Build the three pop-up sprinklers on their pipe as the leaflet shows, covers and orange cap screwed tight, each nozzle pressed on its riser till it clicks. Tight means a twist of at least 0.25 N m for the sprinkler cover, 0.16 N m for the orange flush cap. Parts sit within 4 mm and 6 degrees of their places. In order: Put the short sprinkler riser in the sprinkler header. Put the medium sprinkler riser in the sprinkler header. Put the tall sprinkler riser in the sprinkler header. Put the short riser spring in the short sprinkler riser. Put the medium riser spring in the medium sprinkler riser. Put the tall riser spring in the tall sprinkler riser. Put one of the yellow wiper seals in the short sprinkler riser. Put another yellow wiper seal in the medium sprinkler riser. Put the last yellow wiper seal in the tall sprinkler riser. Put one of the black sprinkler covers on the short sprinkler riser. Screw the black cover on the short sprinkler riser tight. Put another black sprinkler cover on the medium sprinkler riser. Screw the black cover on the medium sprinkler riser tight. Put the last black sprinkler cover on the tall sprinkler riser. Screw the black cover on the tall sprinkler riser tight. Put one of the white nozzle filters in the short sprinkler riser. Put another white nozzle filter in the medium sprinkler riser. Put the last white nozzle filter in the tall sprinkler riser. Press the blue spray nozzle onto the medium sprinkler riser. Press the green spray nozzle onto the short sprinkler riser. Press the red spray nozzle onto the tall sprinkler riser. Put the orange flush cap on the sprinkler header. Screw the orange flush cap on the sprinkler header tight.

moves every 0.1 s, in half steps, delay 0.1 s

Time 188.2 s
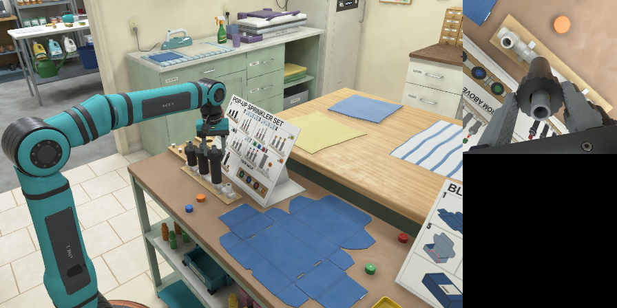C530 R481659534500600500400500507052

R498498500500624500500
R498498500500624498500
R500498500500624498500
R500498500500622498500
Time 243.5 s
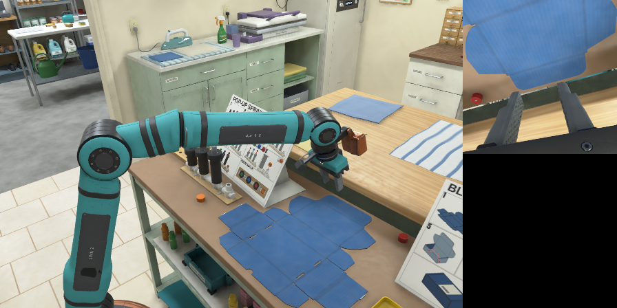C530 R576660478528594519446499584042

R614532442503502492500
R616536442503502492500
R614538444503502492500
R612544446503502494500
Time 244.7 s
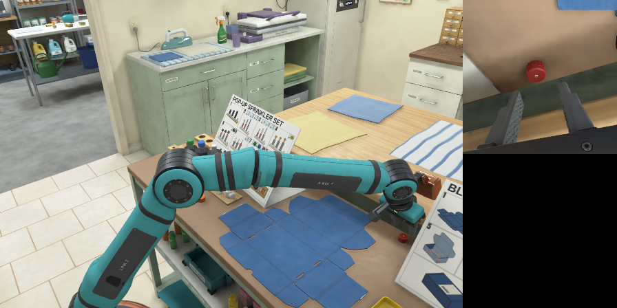C530 R623684456536590523448499585042

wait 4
R496496500
hold
hold
R496496498
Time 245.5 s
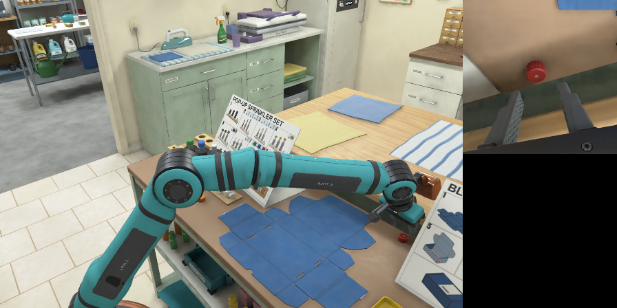C530 R623684456537590523448500585042

hold
hold
R498512498
R498528496
R498540496
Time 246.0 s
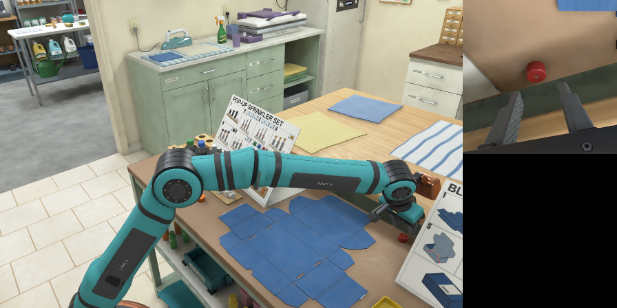C530 R623685456537590523448500585042

R498536496
R498530498
R498526498
R498516500
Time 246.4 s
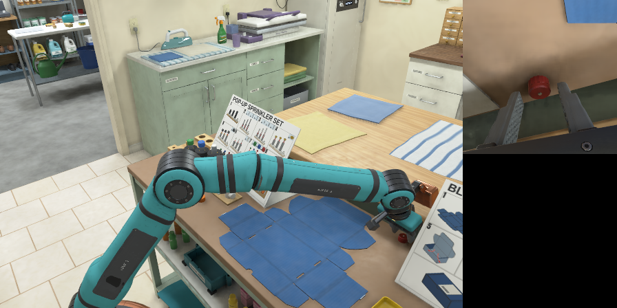C530 R623691456537590523448500585042

hold
hold
hold
hold
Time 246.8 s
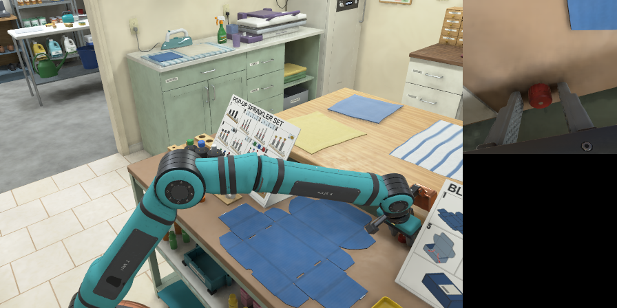C530 R623695456537590523448500585042

R498496498500500500471
hold
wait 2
R498492500
R498476500
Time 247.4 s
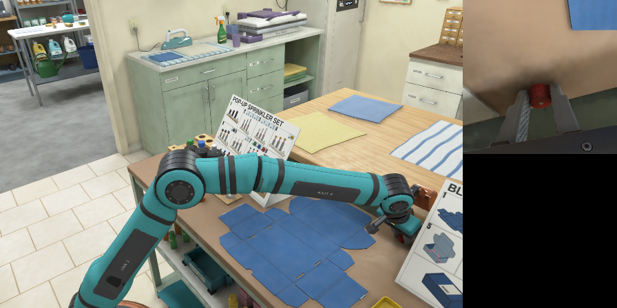C530 R623695456537590523448500585026

R496454500
R488422505
R479400510
R463388519500498498500
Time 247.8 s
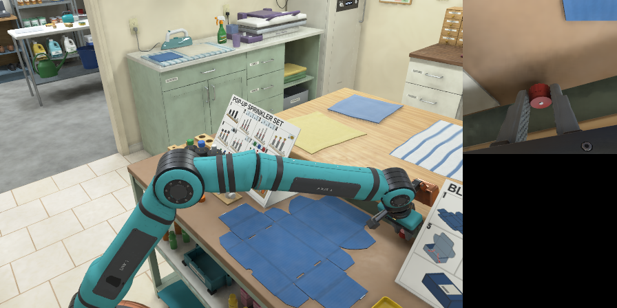C530 R623688456537590523448500585026

R448386526
R431394536
R419404543500498500500
R410418548
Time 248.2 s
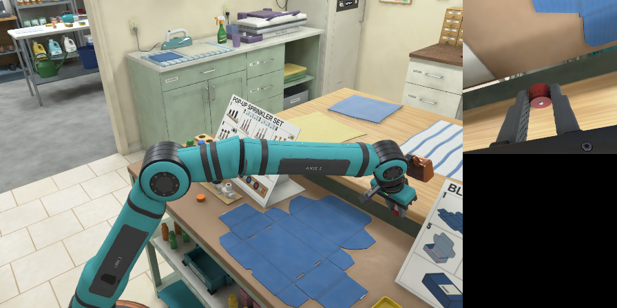C530 R615669460537590523447500585026

R404428550
R398436555500498502500
R394442557
R392448557500496500500
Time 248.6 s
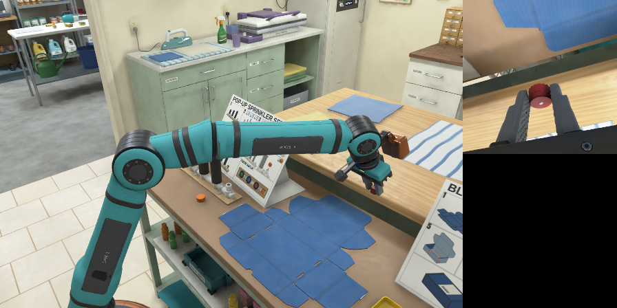C530 R599656469537590523446501584026

R390452557
R388458558
R389462560502498502500
R389466560
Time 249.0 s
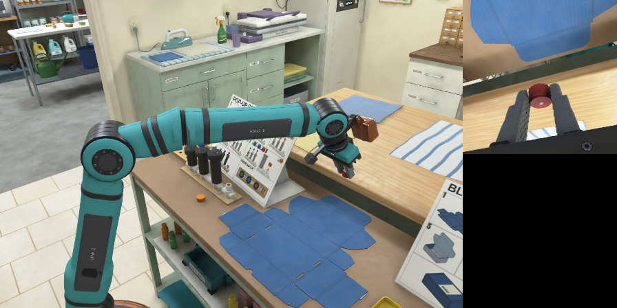C530 R580648479537590523445501583026

R389468560500496502500
R387470562
R385474562500496500500
R385476562
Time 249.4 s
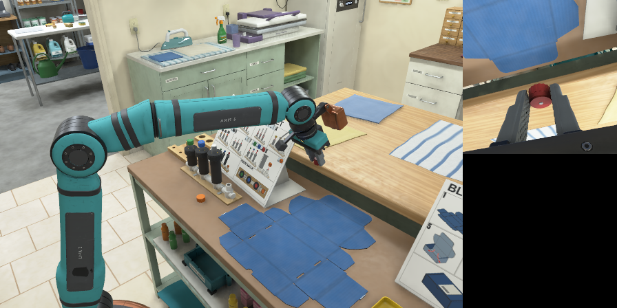C530 R560643490536590524444500583026

R385478560
R385480560502498500500
R385482562500496502500
R385484562
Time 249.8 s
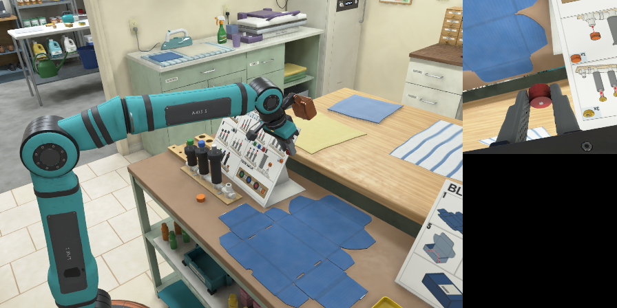C530 R540639501536590525443501582026

R385486562
R385490562502498500500
R385490562
R385494562502496500500
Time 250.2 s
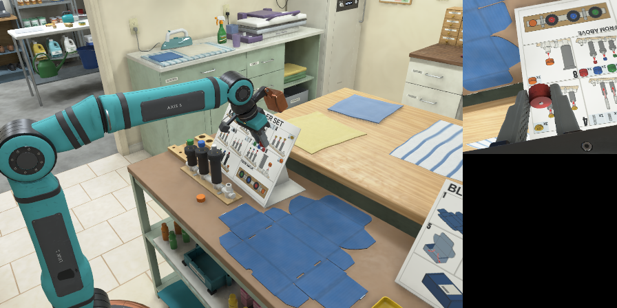C530 R520637512536590525442501581026

R385496562
R385500560
R387506560500498502500
R392514557
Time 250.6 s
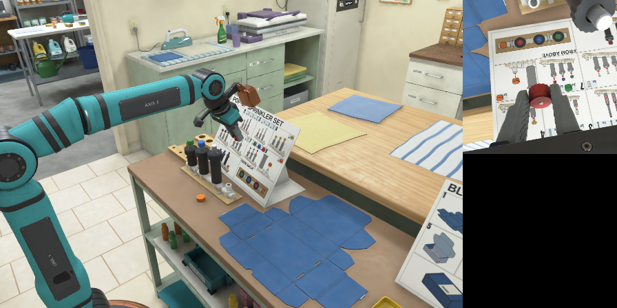C530 R500637524536590526440501580026

R402526552
R431532536
R459534519
R485524507
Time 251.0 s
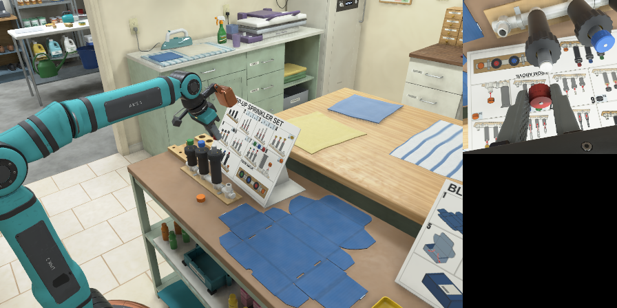C530 R482641533535590526440501580026

hold
hold
hold
hold
hold
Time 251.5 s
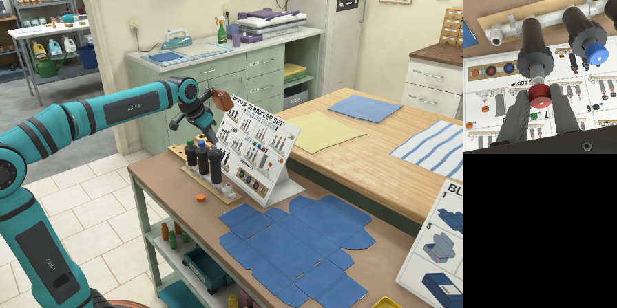C530 R481644534535590526440500580026

R500498498
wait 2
R500506498
R500514498
R500520498
R498518498
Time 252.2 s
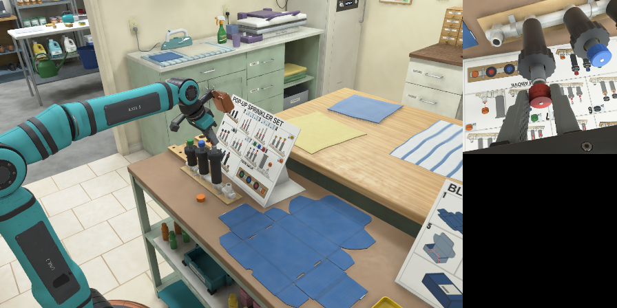C530 R481646534535590526440500580026

R498514498
R498512498
R498512498
R500514500
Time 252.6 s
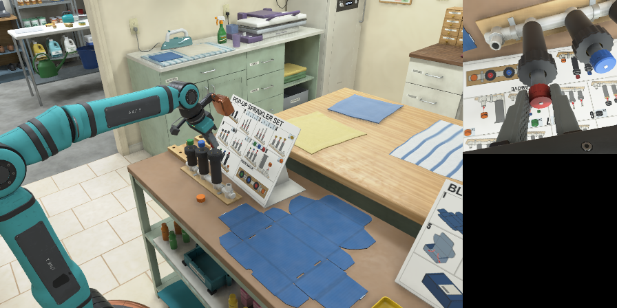C530 R481648534535590526440500580026

R500516500
R500518500
hold
hold
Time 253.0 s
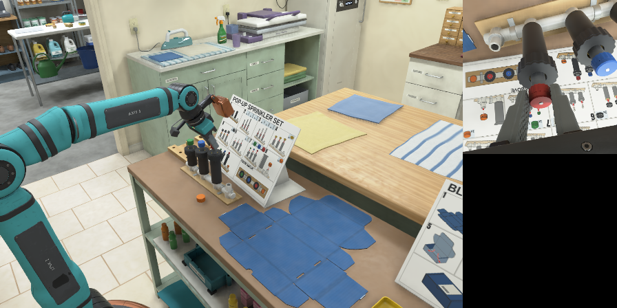C530 R481650534535590527440500580026

R500508498
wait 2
R500504500
R500500500
R500496500
R500492498
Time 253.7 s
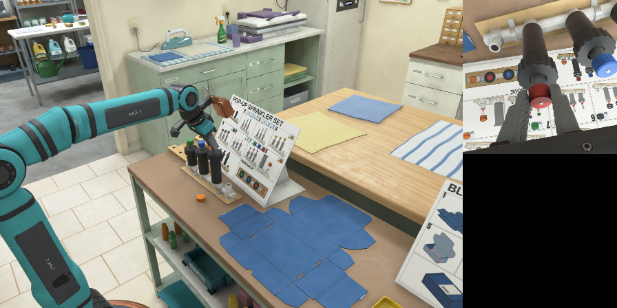C530 R481650534535590526440500580026

hold
R500492498
hold
hold
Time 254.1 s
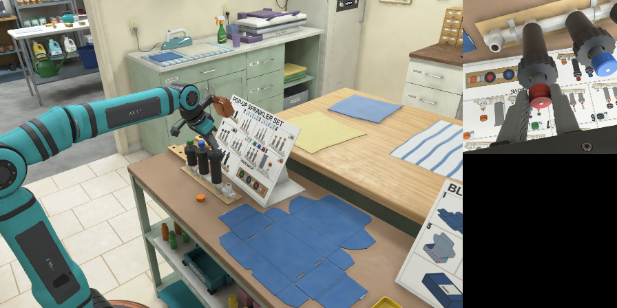C530 R481650534534590526440500580026

R498498498
hold
R498498498500500500500
hold
R500498498500500500522
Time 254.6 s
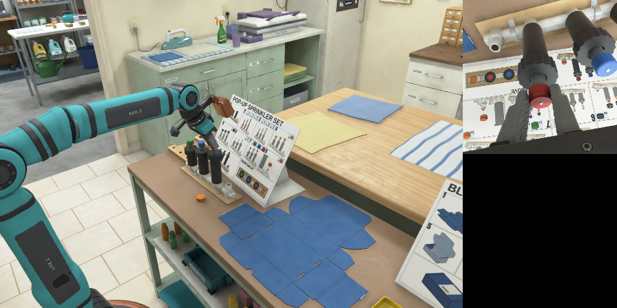C530 R481650534535590526440500580026

hold
hold
hold
R498490500
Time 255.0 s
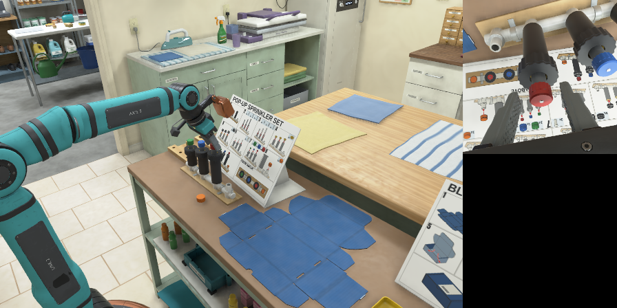C530 R481650534535590526440500580048

R498474500
R492468495498506502500
R475488484495520508500
R457520471489540517500
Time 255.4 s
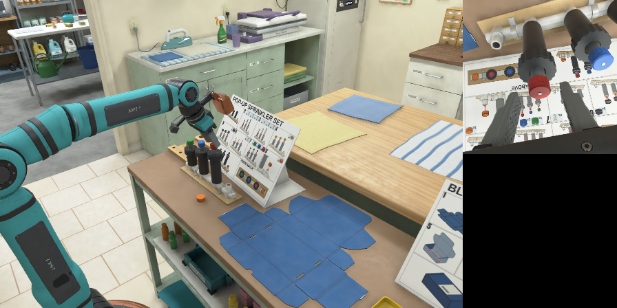C530 R480647534534590526440500580048

R444550461486564529500
R440562455485580539500
R444566453490590545500
R452566454494590549500
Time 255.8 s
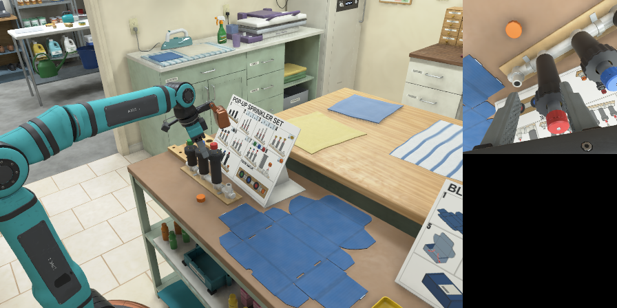C530 R471655527523597507477499597048

R460566455500592550500
R470566458506592550500
R483568463514592547500
R495572468520588542500
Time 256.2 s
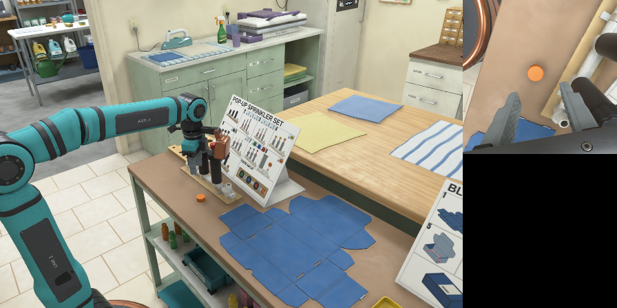C530 R464667519495600503533499594048

R508576479525584538500
R513574491525574530500
R512562503520556520500
R507544507513534511500
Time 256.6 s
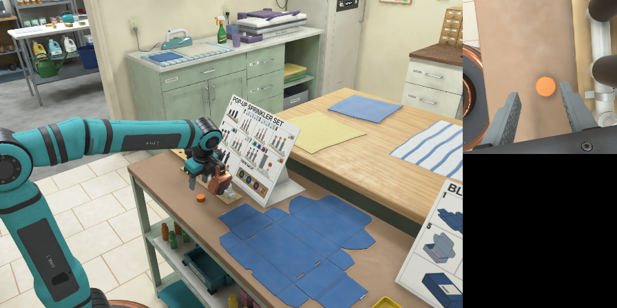C530 R466680516479595524575499566048

R501522506506516505500
R498508502
hold
hold
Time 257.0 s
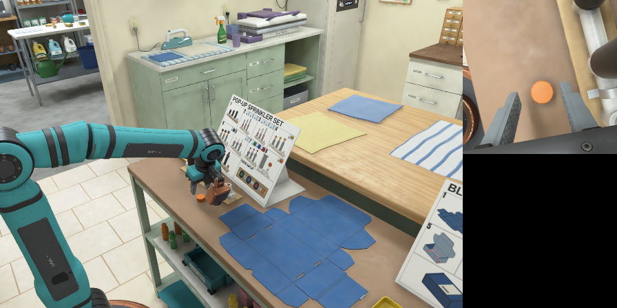C530 R466685517478593530582500558048

hold
R500512498
R500524496
R502536496
R500534498
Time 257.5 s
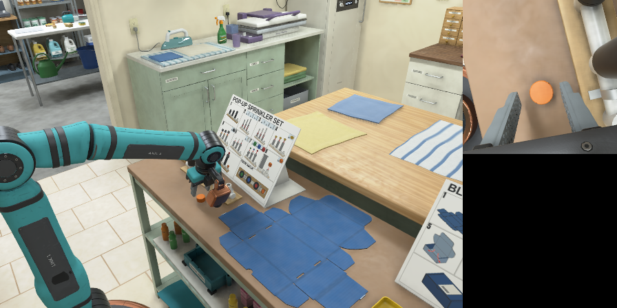C530 R466688517478593530581500558048

R500530498
R498524498
R498514498
hold
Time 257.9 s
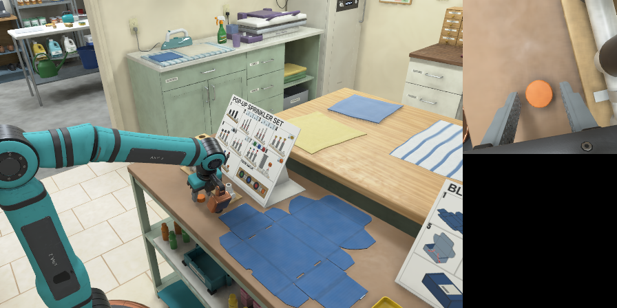C530 R466693517478593530581500558048

hold
hold
R498498500500500498471
hold
hold
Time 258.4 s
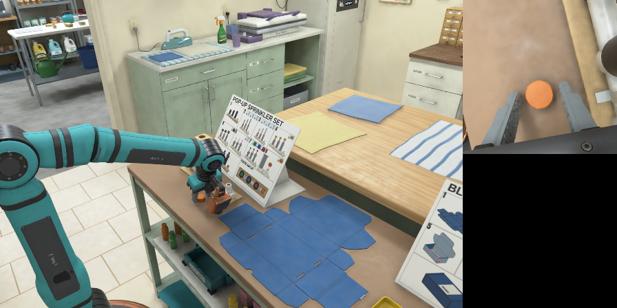C530 R466694517479593530581500558035

R500498498500500500500
R500486498
R500468498500498500500
R495438490500490500500
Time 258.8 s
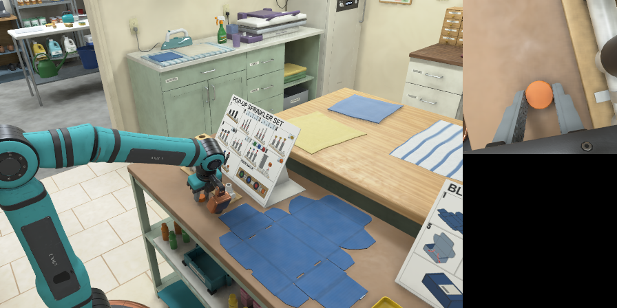C530 R467693517479593530581500558031

R490410479500480500500
R504398472500470500500
R530406469500462500500
R563432483500458502500
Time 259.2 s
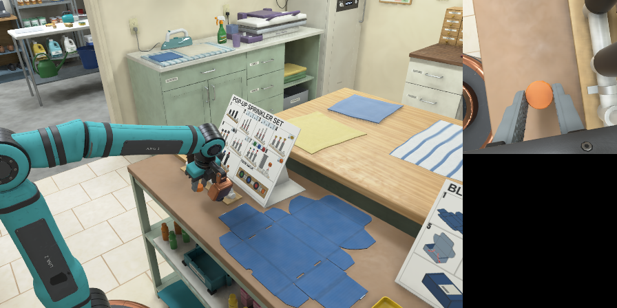C530 R466678514476593527573499568031

R591462502500456502500
R602488523498458502500
R605508535498462500500
R587520535500470500500
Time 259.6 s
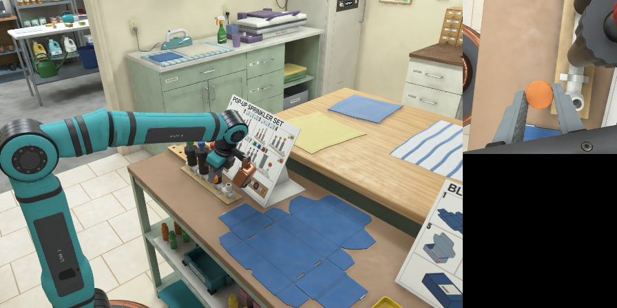C530 R482671515469593519553500585031

R558528523500480500500
R527526512502490498500
R508516505
hold
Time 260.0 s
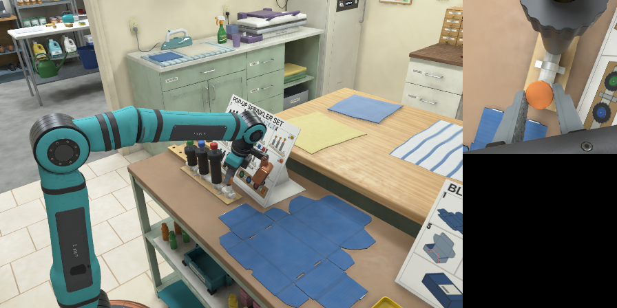C530 R492676519467593516543500590031

R498498500500500500500
hold
hold
R496506498
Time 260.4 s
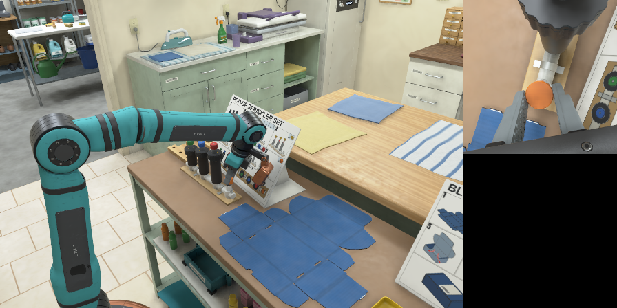C530 R492677519467593516542500591031

R496514498
R496518500
R498516500
R498514500
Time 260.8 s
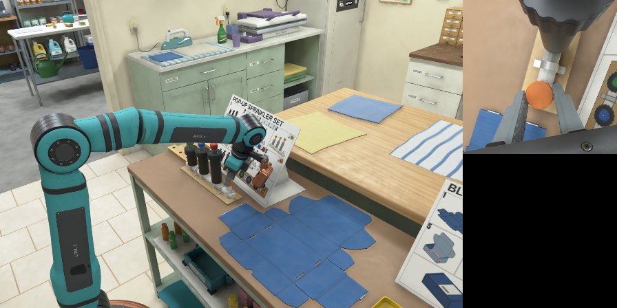C530 R492679519467593516542500591031

R498512498
hold
R498502498
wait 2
R498502500500548500500
